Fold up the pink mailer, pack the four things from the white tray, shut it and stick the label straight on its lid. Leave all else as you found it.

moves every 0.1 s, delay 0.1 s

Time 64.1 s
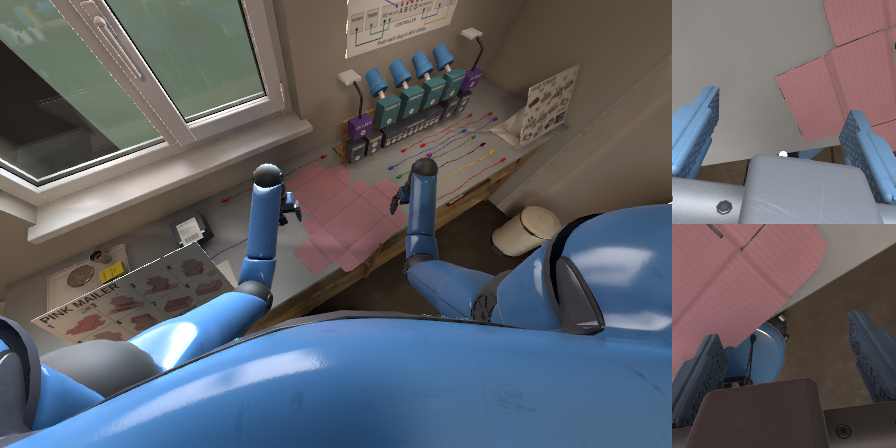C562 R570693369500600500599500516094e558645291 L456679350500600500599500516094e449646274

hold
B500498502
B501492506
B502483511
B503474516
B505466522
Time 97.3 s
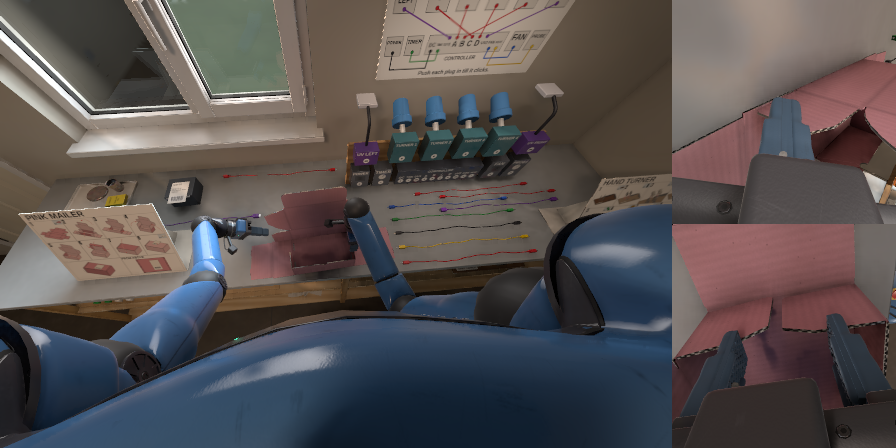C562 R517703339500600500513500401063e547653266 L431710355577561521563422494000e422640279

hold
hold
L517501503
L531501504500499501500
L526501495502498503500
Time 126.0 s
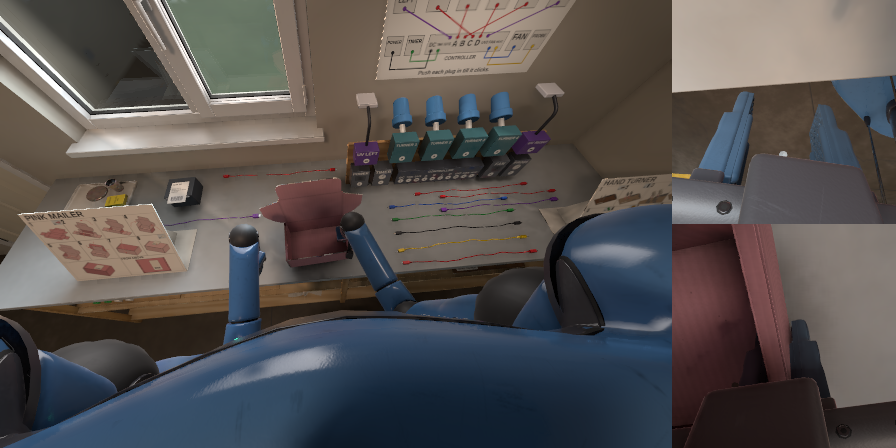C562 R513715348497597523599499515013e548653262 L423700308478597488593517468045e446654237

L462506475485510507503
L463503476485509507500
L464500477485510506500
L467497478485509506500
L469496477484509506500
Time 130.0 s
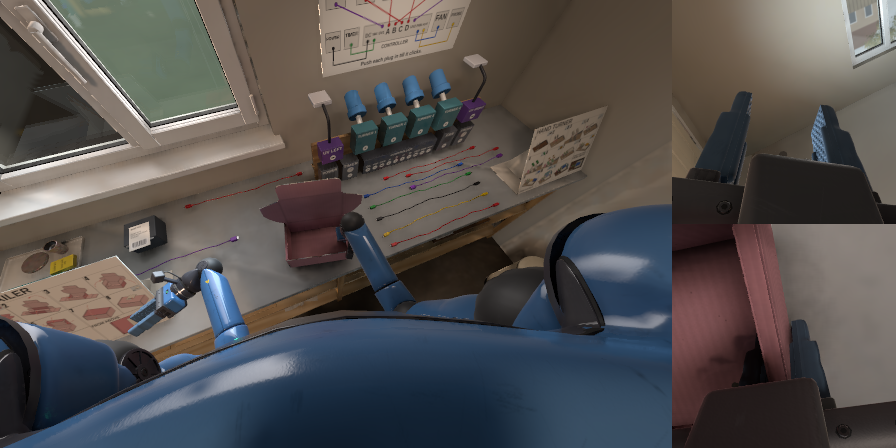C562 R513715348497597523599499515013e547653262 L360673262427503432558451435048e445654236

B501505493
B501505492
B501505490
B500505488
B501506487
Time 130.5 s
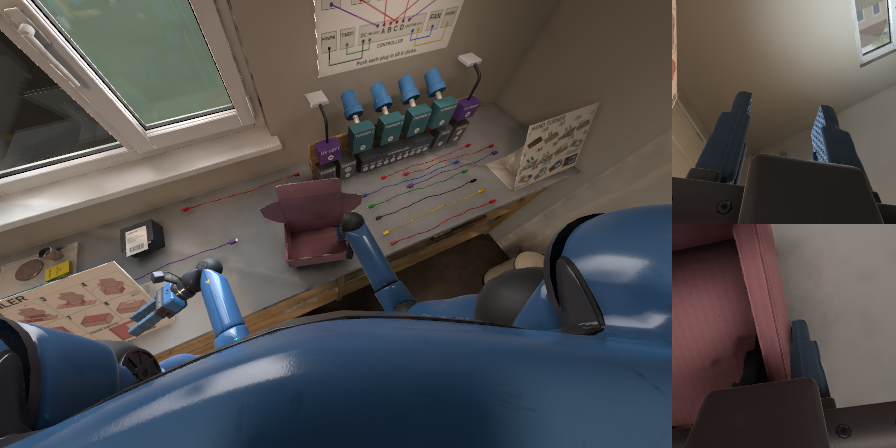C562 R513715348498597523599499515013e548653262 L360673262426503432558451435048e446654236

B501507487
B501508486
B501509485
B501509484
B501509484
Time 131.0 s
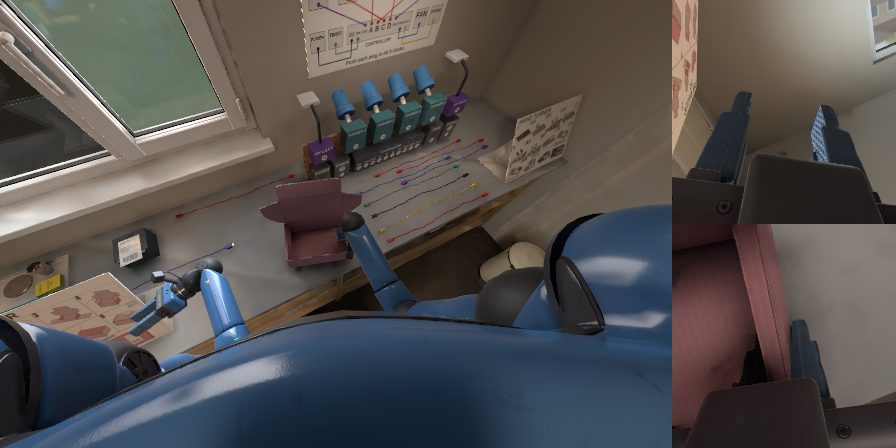C562 R513715348497597523599499515013e548653262 L360673262426503432558451435048e446654236

B502509483
B502509482
B501509483
B501509483
B501509483
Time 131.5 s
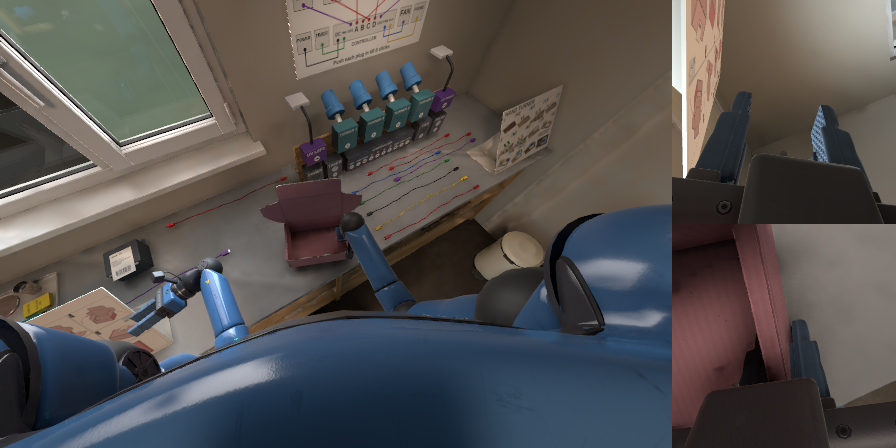C562 R513715348497597523599499515013e548653262 L360673262426503432558451435048e446654236

B501509483
B501509483
B502509483
B501509484
B501508485
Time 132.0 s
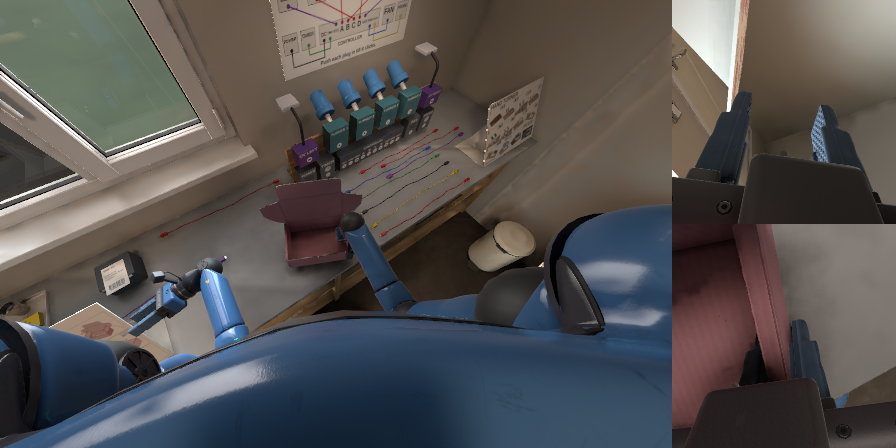C562 R513715348497597523599499515013e548653262 L360673262426503432558451435048e446654236

B501507486
B501507487
B501507488
B501506490
B501505491
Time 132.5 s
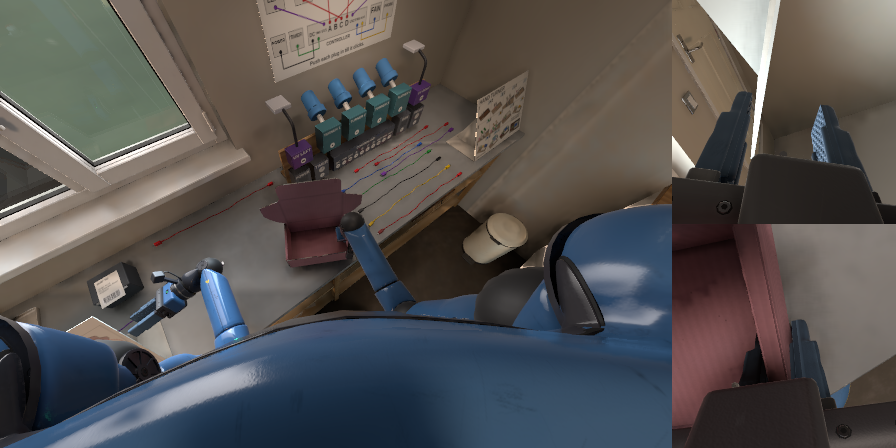C562 R513715348497597523599499515013e548653262 L360673262426503432558451435048e446654236

B500504492
B500503493
B500503494
B501502496
B501501497
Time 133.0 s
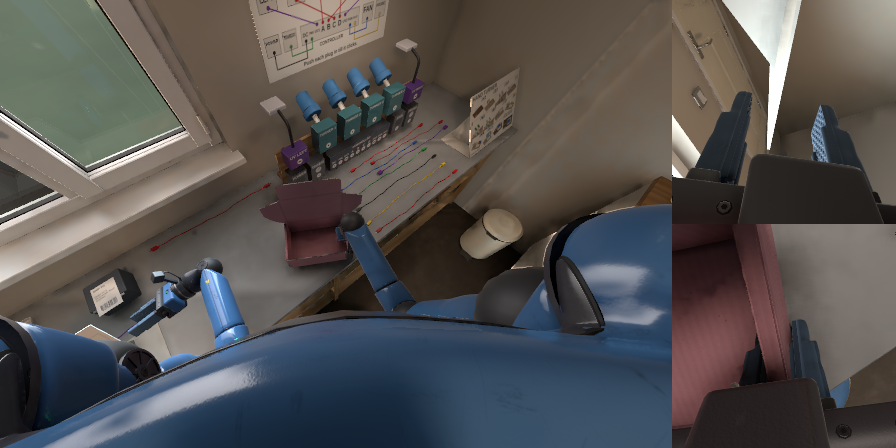C562 R513715348497597523599499515013e548653262 L360673262426503432558451435048e446654236

hold
hold
hold
hold
R500499500500500500500
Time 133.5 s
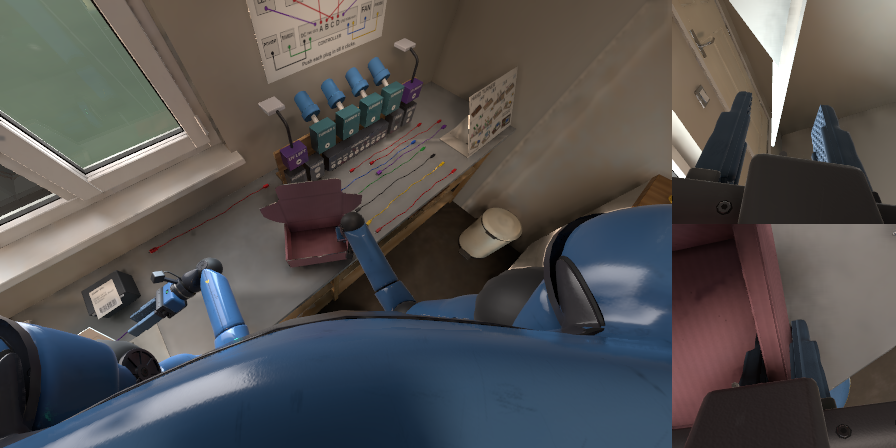C562 R513715348497597523599499515013e548653262 L360673262426503432558451435048e446654236

R500500500
hold
hold
hold
hold
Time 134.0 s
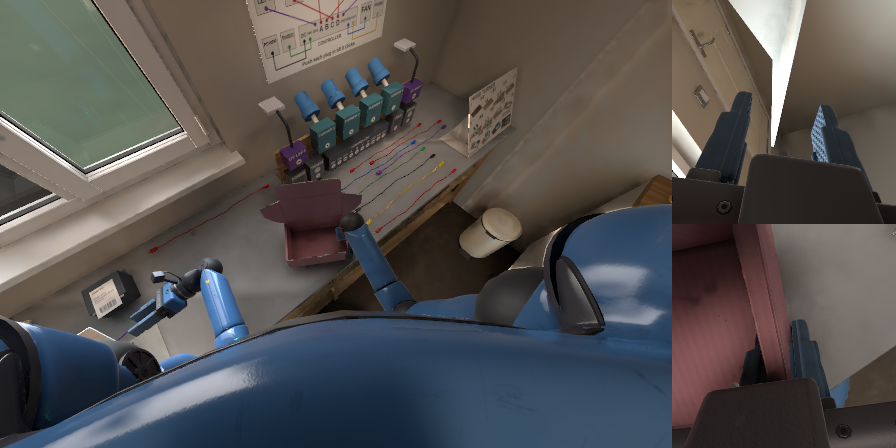C562 R513715348498597523599499515013e548653262 L360673262426503432558451435048e446654236

hold
hold
hold
hold
R500500500500500500500
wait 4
L488500487500503500500
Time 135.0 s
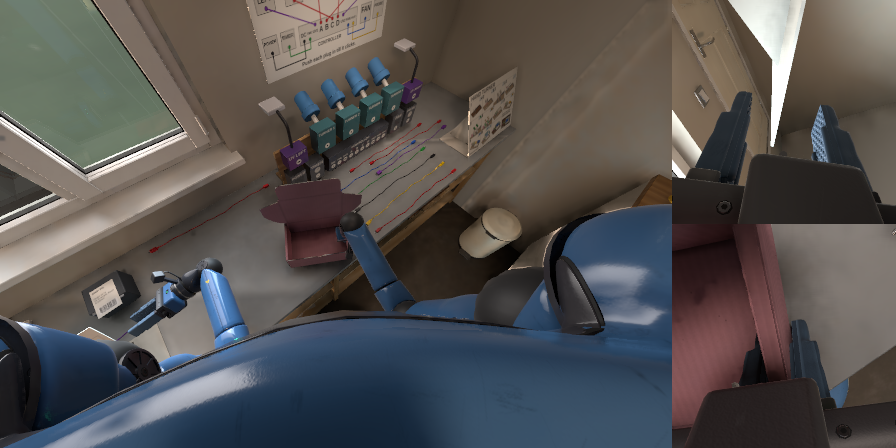C562 R513715348498597523599498515013e548653262 L360673262426503432558451435048e446654236

L476500476501505500492
L474500474501504500500
L476501478500502500482
L481501484
L488500490
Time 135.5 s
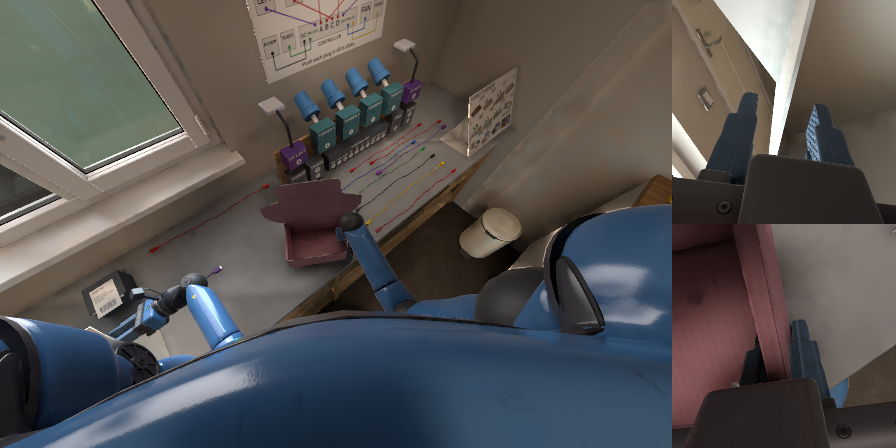C562 R513715348498597523599498515013e548653263 L348673251423503436555452432033e449654234

L494499495
hold
hold
L500500499500500500470
hold
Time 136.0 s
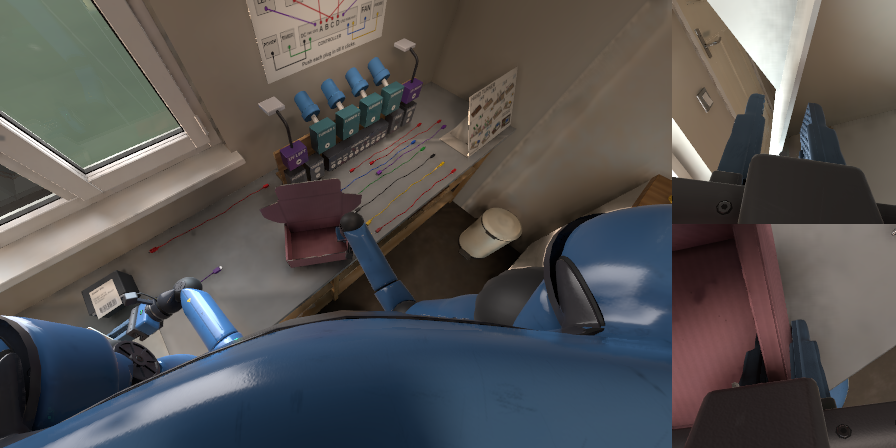C562 R513715348498597523599498515013e548653262 L346673249423503436555452432030e448654234

L500500500
hold
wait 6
L501499500
hold
hold
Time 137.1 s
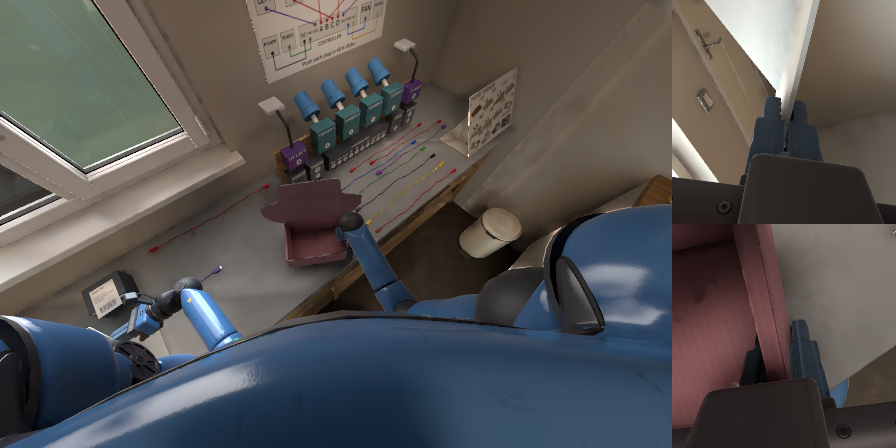C562 R513715348498597523599498515013e548653262 L346673249423503436554451432007e449654234

hold
B499502500
B496506500
B494510500
B491514500
B489518500
B486521501
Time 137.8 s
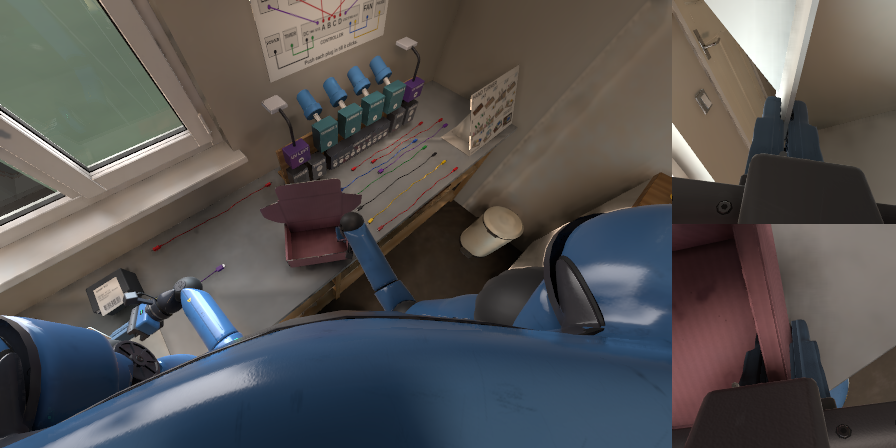C562 R513715348498597522599499515013e547653261 L346673249423503436555451432007e447654232

B484524501
B482528500
B481531500
B479534500
B477536500
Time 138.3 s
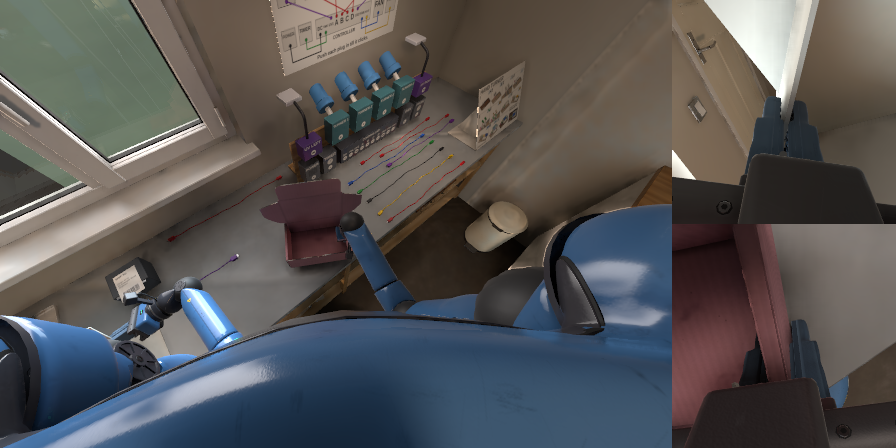C562 R513715348498597523599498515013e547653262 L346673249423503436555451432007e448654233

B475538501
B474540501
B474541500
B474542500
B473543501
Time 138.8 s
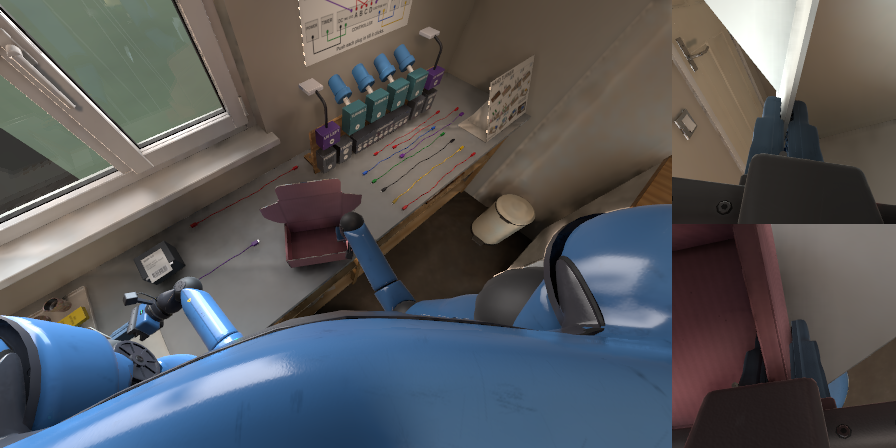C562 R513715348498597523599498515013e548653262 L346673249423503436555451432007e448654234

B472544501
B473543500
B473542500
B473541501
B474540501
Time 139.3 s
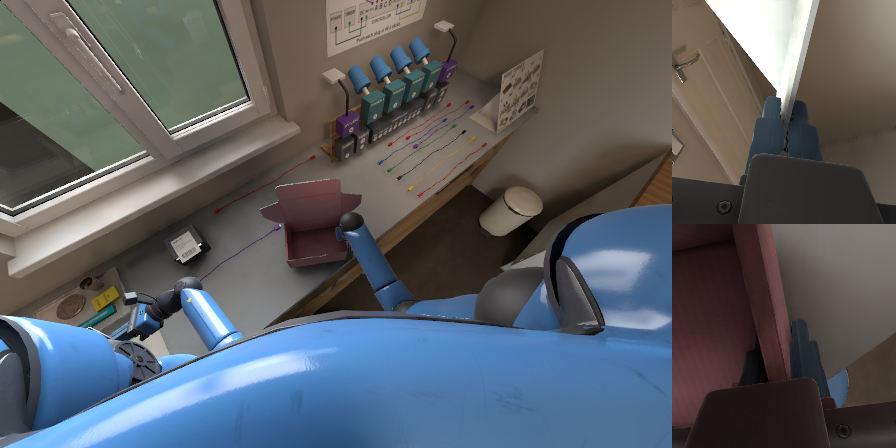C562 R513715348498597523599498515013e548653262 L346673249423503436554451432007e449654234

B475539500
B477537500
B478535500
B480532500
B482529501
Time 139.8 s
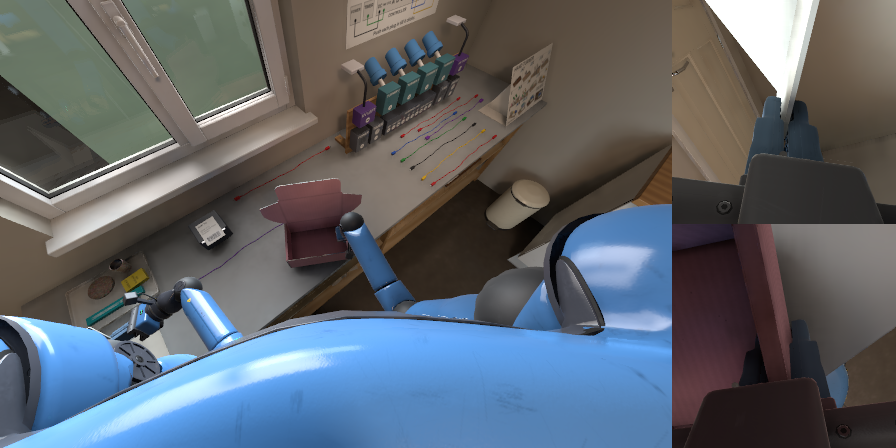C562 R513715348498597523599498515013e548653262 L346673249423503436554451432007e449654234

B483526501
B485522500
B488519500
B491515500
B493511500
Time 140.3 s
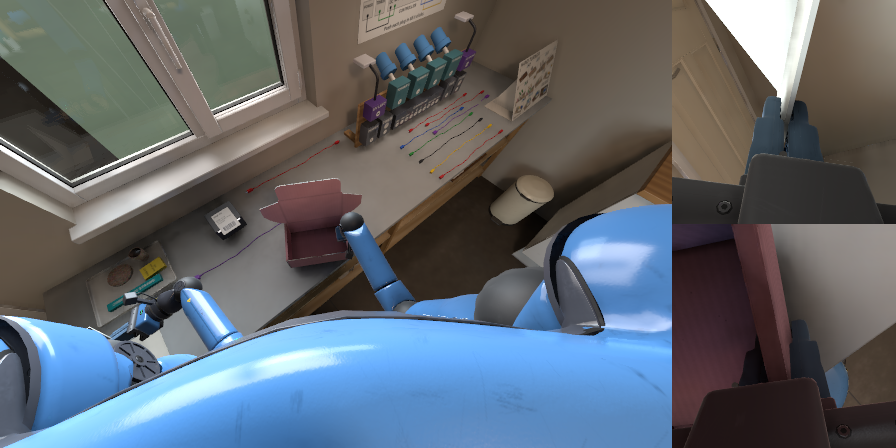C562 R513715348498597523599498515013e548653263 L346673249423504436554451432007e449654234

B495507500
hold
hold
hold
hold
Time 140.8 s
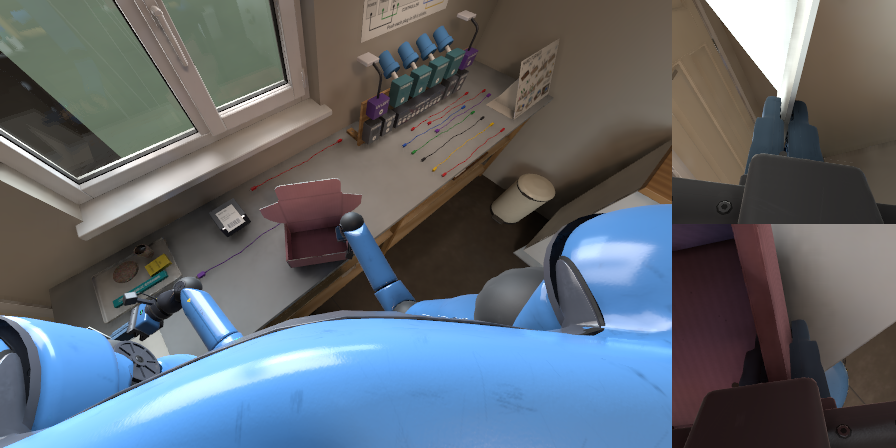C562 R513715348498597523599498515013e548653262 L346673249423504436554451432007e449654234

hold
hold
R509500505500500500500 L500500499500500500500
R517502511
R516507510
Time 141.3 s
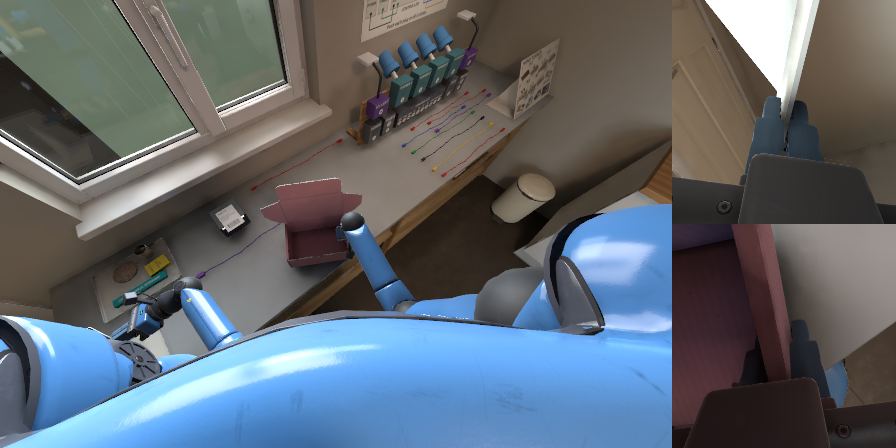C562 R515715349499597523599498515013e548653263 L346673249423503436554451432007e449654234

R510511506500500500521 L500500500501500500523
R504508502
hold
hold
hold
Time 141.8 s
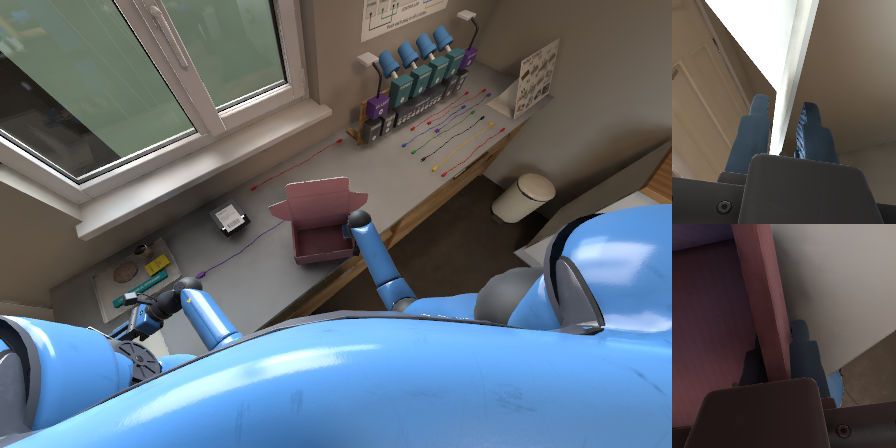C562 R519719352498597523599499515017e548653264 L346673249423504436554451432030e449654234

hold
R500497500500500500506 L502499502500500500510
R500485497 L513499511
R501472493500500500505 L525499520500500500505
R501463491 L530498524
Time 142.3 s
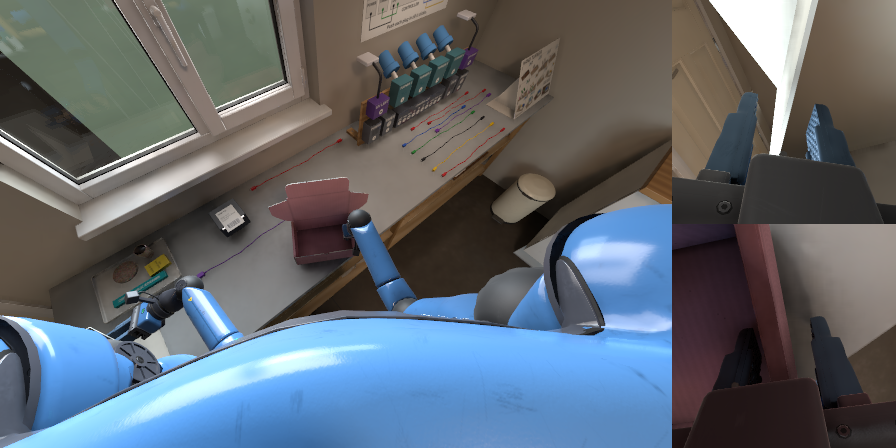C562 R519716351498597523599498515040e549653263 L348673251423504436554451432040e449654233

R501460491500499500503 L527499524
R503466497502493502500 L510503522506498496500
R506474505503487504500 L491506519512496493500
R508480510504484504500 L482507518514496491500
R508483512504483504504 L481507519514496491500
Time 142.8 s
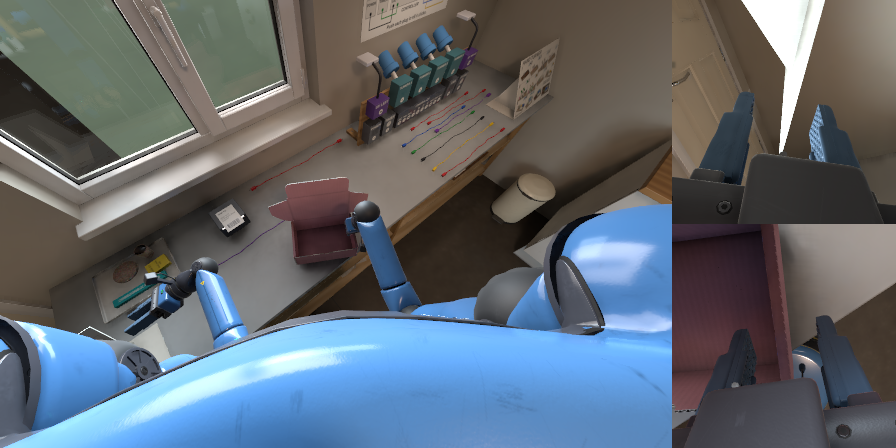C562 R521698349493597525597501525048e550654260 L356674263425513435554455429045e445654237

R509484511504483504500 L481507519515496491500
R510483511504483504500 L482507519515496491500
R510483512504483504500 L483507518515496491500
R510483512504484504504 L483506518515496491500
R510484511504484505500 L483506519514496491500
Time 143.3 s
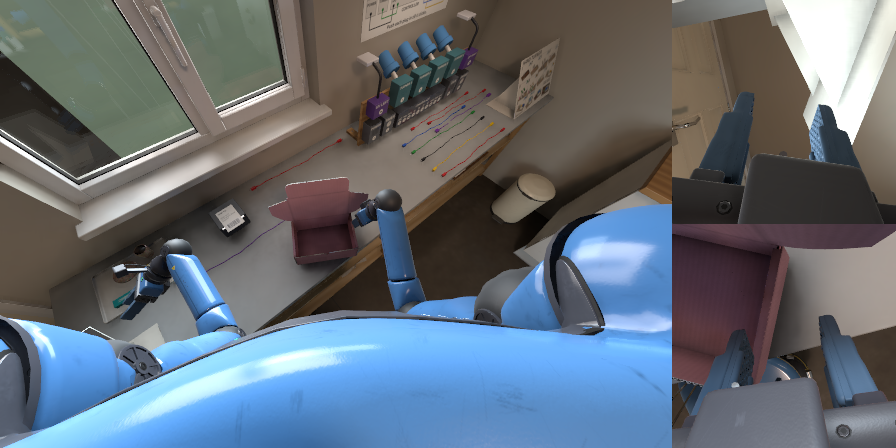C562 R526688356476593527583505555052e551653263 L346678274435543437553466422045e435652249

R510483512504483505500 L482506520514496491500
R510484511504483504500 L482506520515496491500
R510484511504484504505 L483506520515496491500
R510484511504484504500 L484506520515496491500
R510483511504483504500 L483505520515496491500
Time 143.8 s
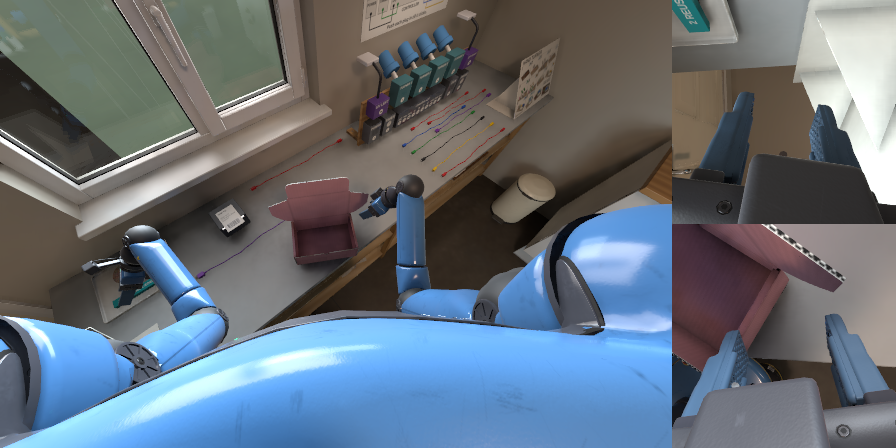C562 R532679362460588524561506579061e553652271 L336682285450569448554479419045e423648259

R510483511504483504500 L483505520515496491500
R510484510504484505504 L483505520515496491500
R510484510504484505500 L483505521515496492500
R510484510503485504500 L483504521515496492503
R507490506502490502500 L483504521515497491500
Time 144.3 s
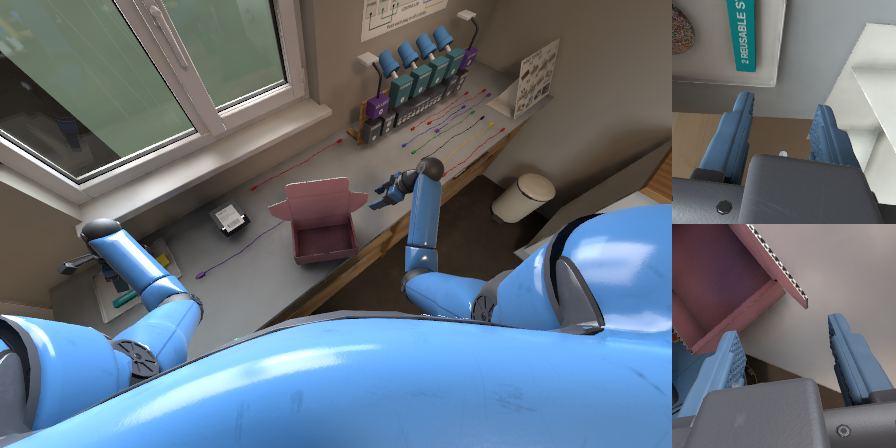C562 R537670367446583516533503594065e557648284 L327685296467588467559492419045e409641266

L484504519514497492500
L491502511508498495500
L497500504503499498500
R500499500
hold
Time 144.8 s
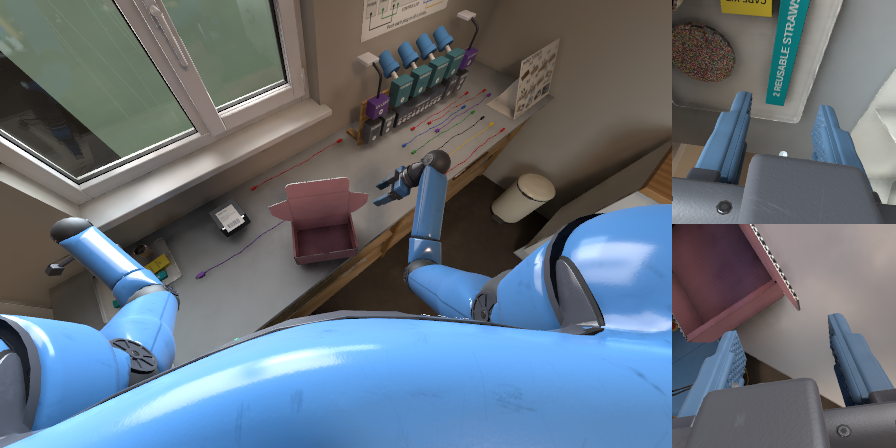C562 R539668369443581513524502597065e559647288 L321687304479596483562500422048e399634269

hold
hold
hold
hold
hold
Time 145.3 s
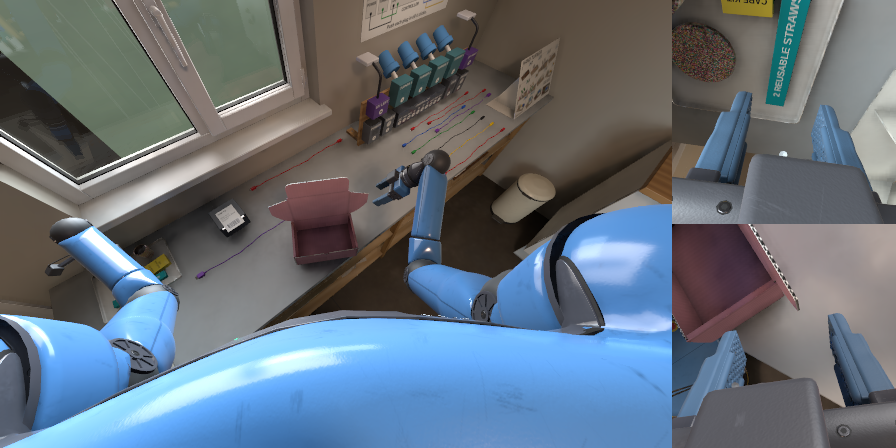C562 R539668369443581513524502597065e559647288 L321687304479596483562500422048e399634268

L501499499
hold
hold
hold
R500502500 L500502499
R500508500e500508500 L500508499e500508500
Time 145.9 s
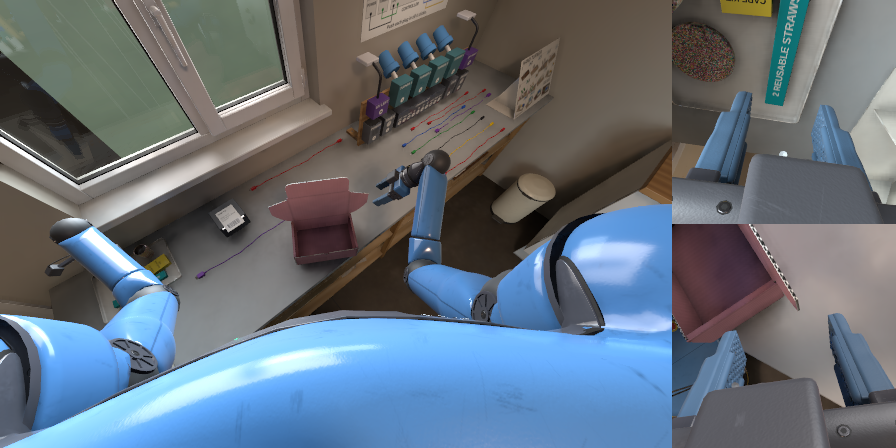C562 R539668369443581513524502597065e559647288 L321686304479596483562500422048e399634268

R500515499e500517500 L500516500e500517500
R500522499e500522499 L500522500e500522500
R500526500e500522498 L500525500e500521500
R500524500e500521499 L500524500e500520500
R500521500e500520500 L500521500e500520500
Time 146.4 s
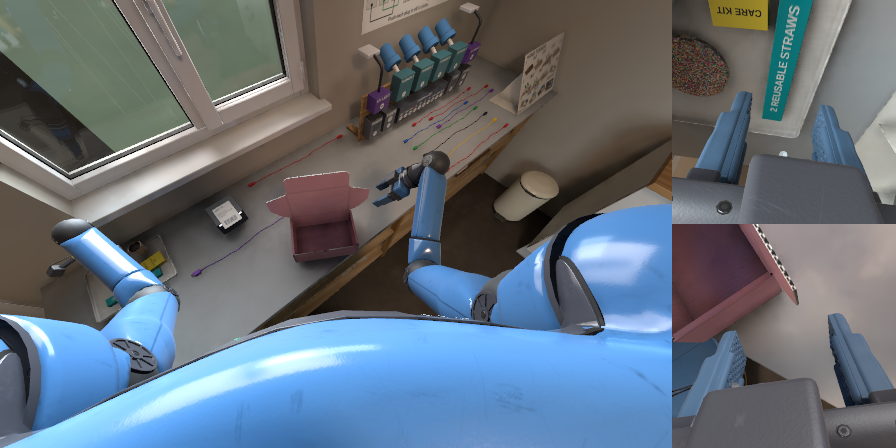C562 R539669369443581513524502597065e559647287 L321688304479596483562500422048e399634268

R500518500e500520500 L500518500e500520500
R500519500e500520500 L500519500e500520500
R500517500e500520500 L500517500e500520500
R500511500e500517502 L500511500e500518500
hold
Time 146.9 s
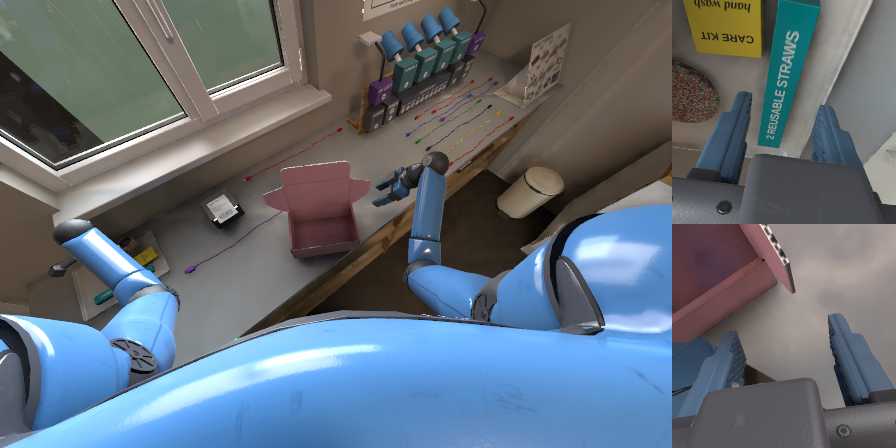C562 R539669369443581513524502597065e559648288 L321687304479596483562500422048e399635268

hold
hold
hold
hold
L490512492
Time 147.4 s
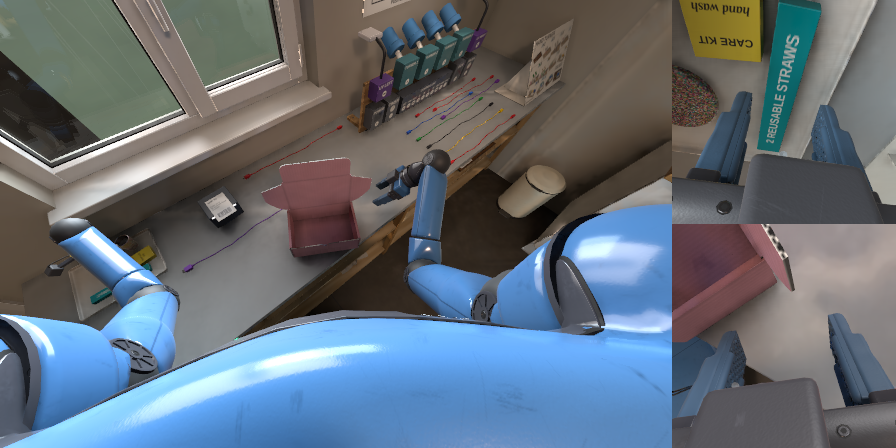C562 R539668369443581513524502597065e559647288 L321686304479596483562500422048e399634268

L481524485
L483526486
L489521491
L495515496
L499509499
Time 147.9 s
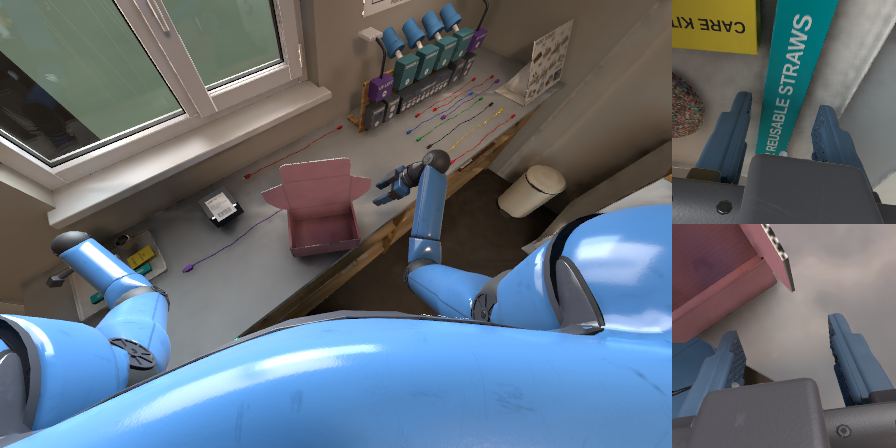C562 R539668369443581513524502597065e559647288 L315697298479596483562499422048e395631267

R501500500 L500504501
hold
hold
L500500499500500500460
L500500499500500500460
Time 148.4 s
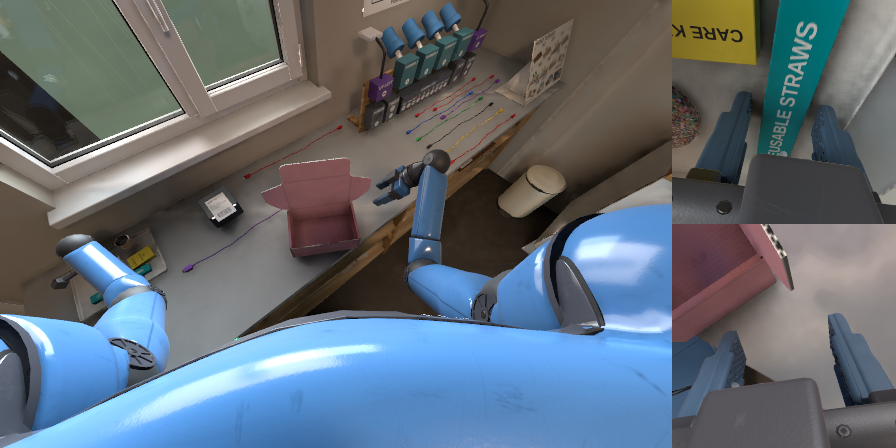C562 R539668369443581513524502597065e559647288 L314699298479596483562500422048e394631267

L500500500500500500460
L500499500500500500460
hold
hold
hold
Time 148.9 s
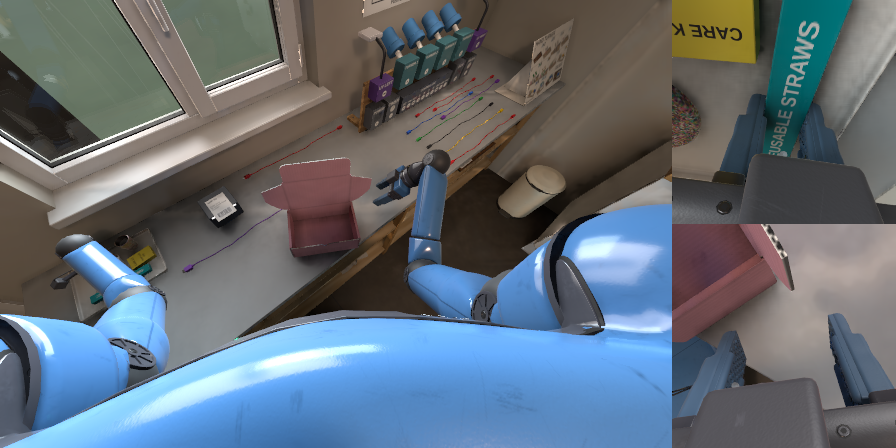C562 R539668369443581513524502597065e559647288 L314699298479596483562500422028e394631267

hold
L501500500
hold
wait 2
L500494500
L501486500501499500500
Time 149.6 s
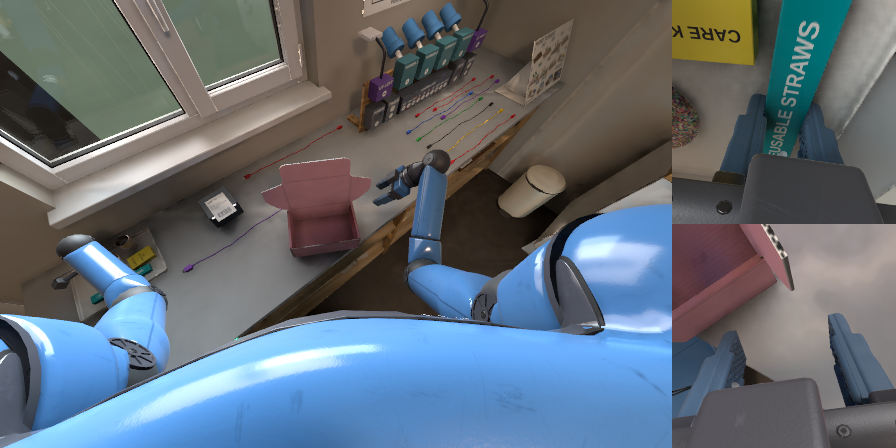C562 R539668369443581513524502597065e559647288 L314699298479596483562500422028e394631267

L512477501503493499500
L523472503505487497500
L532478506507484496500
L537486509507483496500
L539492511507483496500
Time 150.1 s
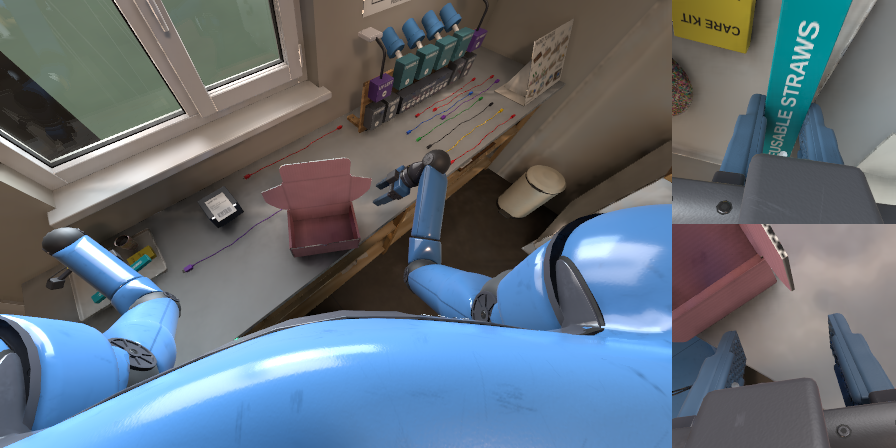C562 R539668369443581513524502597065e559647288 L325688300485598488576504436028e400636265

L540495512507483496500
L541498513507483496500
L541499513508483495500
L541499513508483495500
L542499513507483496500
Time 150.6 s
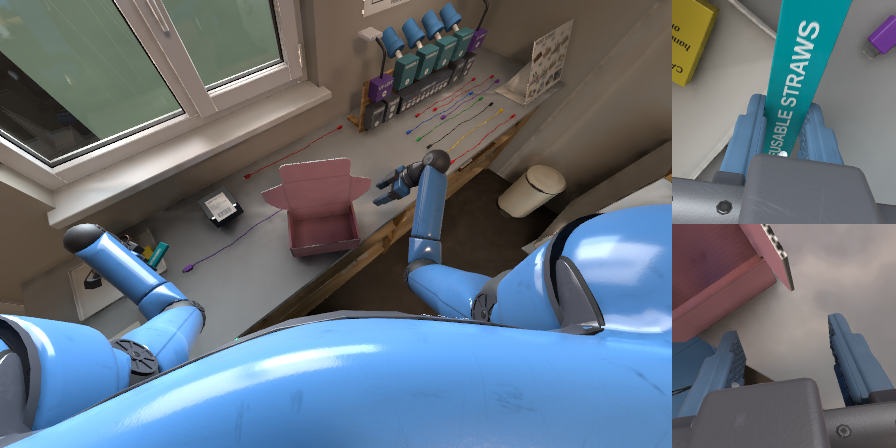C562 R539668369443581513524502597065e559647288 L347685307494600499593505464028e412643261

L542499513507483496500
L541499513507484495500
L542499512507484495500
L543499512507483495500
L543498511506483494500
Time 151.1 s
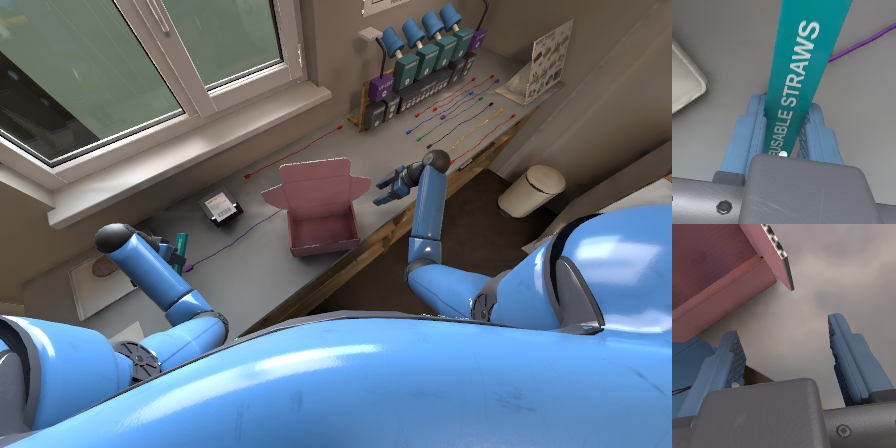C562 R539668369443581513524502597065e559647288 L370685313500599511600500495028e424649256

L543497510505483493500
L544496509505483493500
L544496508504484493500
L544495507503484492500
L545493507503484491500
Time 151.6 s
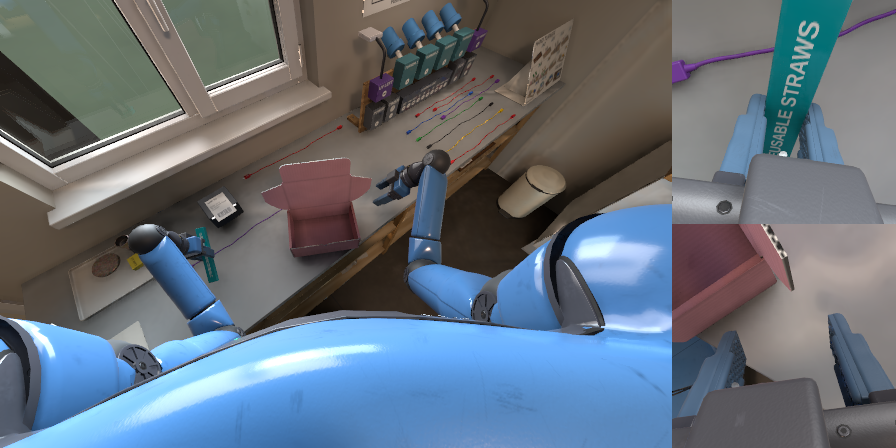C562 R539668369443581513524502597065e559647288 L394683318507598520596488527028e436652248

L545492506502484491500
L544492505501484491500
L544490505501484490500
L541490505501485491500
L525494502500491494500
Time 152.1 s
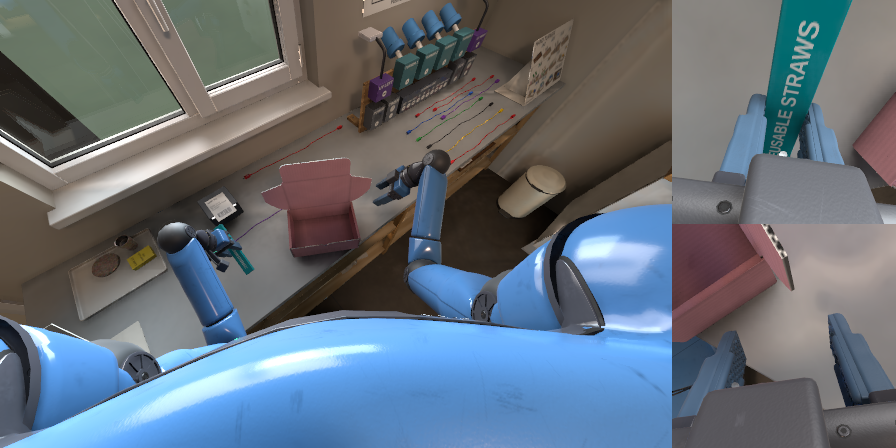C562 R539668369443581513524502597065e559647288 L420678321516595527578471556028e444654240

L509498501
hold
L499500500500500500500
L502499500500499500500
L518494502499493496500
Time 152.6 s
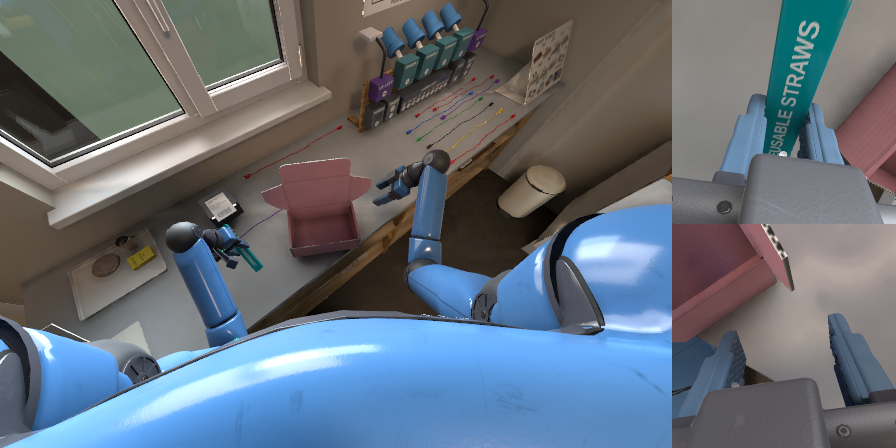C562 R539668369443581513524502597065e559647288 L423677322518595527575469558028e444654240

L536490504499487492500
L543488505498485491500
L544488505497484491500
L543489507496484491500
L543490509496485490500
